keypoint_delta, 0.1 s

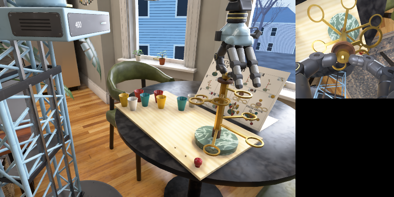R 287 204 661, 0 100 -1, 18 -1 -98, 22, tips 0 -27 158, 30 113 167, 0 18 161, -30 112 167. Base. Camera 513, 0 41 91, 100 1 0

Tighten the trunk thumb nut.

R501501499511499488487500516t500509496i500499500m500486493r500497502 B500500500
